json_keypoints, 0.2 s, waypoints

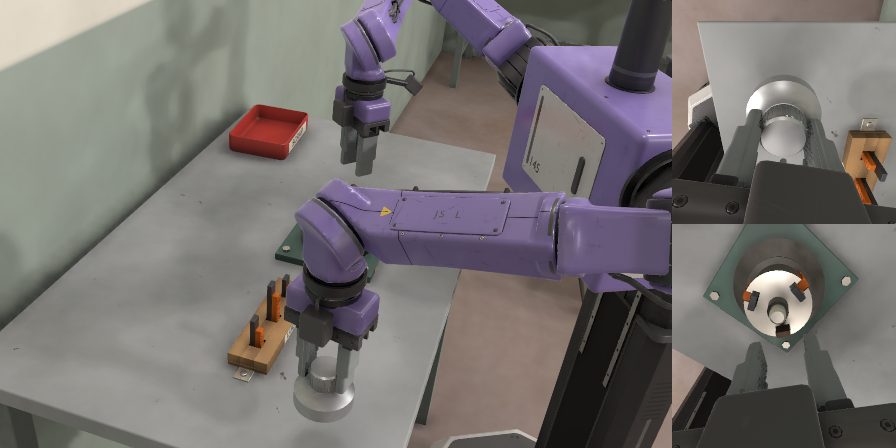R 391 -175 162, 0 0 -100, 34 -94 0, 36. L 521 256 115, 0 -1 -100, 77 -64 0, 40. Base. Camera 674 861 722, -20 -82 -54, -98 19 7
{"right": {"points": [391.5, -174.6, 281.9, 381.9, -148.3, 161.9, 401.0, -200.9, 161.9]}, "left": {"points": [520.6, 256.7, 235.3, 543.7, 236.7, 115.4, 497.4, 275.2, 115.2]}, "base": [0.0, 0.0, 0.000]}

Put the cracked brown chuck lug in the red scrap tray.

{"right": {"points": [389.7, -175.4, 256.8, 379.5, -149.8, 137.0, 398.1, -199.5, 136.6]}, "left": {"points": [520.4, 256.2, 236.2, 539.7, 239.4, 116.3, 501.1, 271.5, 116.1]}, "base": [-0.1, 0.0, 0.000]}
